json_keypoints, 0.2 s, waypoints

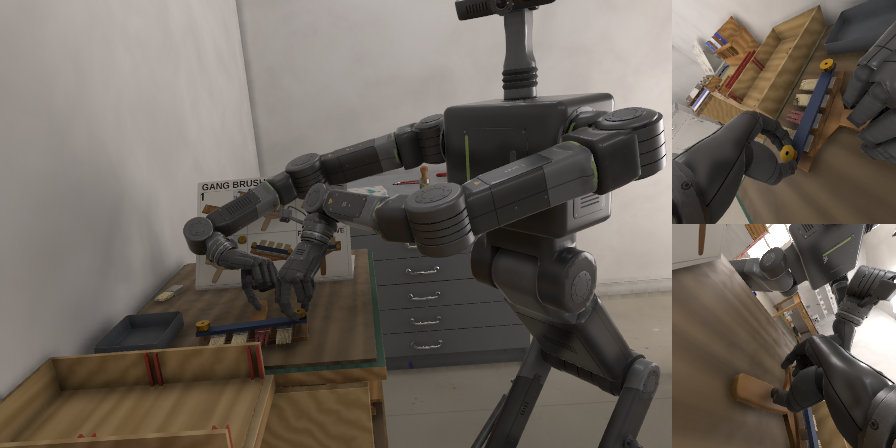R 461 -310 45, 1 47 -88, -72 61 32, 19, tips 14 23 124, 15 71 125, 6 43 74, -10 40 66, -21 39 60. L 446 -182 64, 0 0 -100, -93 -38 0, 21, tips 16 -28 125, 25 -64 125, 6 -64 126, -10 -43 56, -22 -42 50. Base. Camera 822 660 473, -48 -84 -25, -85 52 -10
{"right": {"points": [460.5, -366.7, 151.2, 475.6, -321.9, 39.2, 447.1, -298.0, 51.8], "thumb": [14.1, 23.1, 124.3], "index": [14.9, 71.4, 125.1], "middle": [6.4, 43.4, 74.4], "ring": [-9.9, 40.0, 66.2], "little": [-21.4, 39.2, 59.6]}, "left": {"points": [445.4, -181.7, 184.3, 426.9, -189.5, 64.2, 464.5, -174.1, 64.3], "thumb": [16.2, -28.2, 124.7], "index": [24.6, -64.1, 125.4], "middle": [6.4, -63.5, 125.5], "ring": [-10.0, -42.6, 55.5], "little": [-21.9, -41.5, 50.4]}, "base": [0.0, 0.0, 0.000]}

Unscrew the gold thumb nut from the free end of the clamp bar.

{"right": {"points": [460.2, -367.1, 146.8, 478.0, -325.8, 32.8, 442.4, -295.6, 48.9], "thumb": [20.1, 12.9, 125.2], "index": [14.7, 71.5, 125.1], "middle": [6.3, 42.8, 74.2], "ring": [-10.7, 40.1, 66.3], "little": [-21.2, 39.2, 59.7]}, "left": {"points": [446.4, -180.9, 184.1, 424.5, -181.5, 64.2, 467.5, -180.6, 64.0], "thumb": [15.9, -28.2, 124.4], "index": [24.5, -66.2, 125.3], "middle": [6.4, -66.0, 125.5], "ring": [-10.6, -42.1, 55.7], "little": [-21.5, -41.6, 50.4]}}
